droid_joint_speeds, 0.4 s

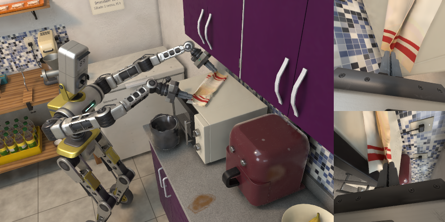R joints 103 -17 -85 49 -140 56 -26, 639 194 308, 90 28 -33, 32 10 94, 2. L joints 111 44 -89 27 -76 63 -116, 677 499 308, 77 -8 -63, -63 7 -78, 2. Torso joints 389. Camera 1153 -992 1163, -39 71 -59, 90 42 -10

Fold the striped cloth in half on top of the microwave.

[0.04, -0.10, 0.08, -0.12, 0.24, 0.18, -0.17, 0.96, 0.00, 0.12, 0.04, 0.03, 0.07, 0.23, -0.23, 1.00, 0.000]
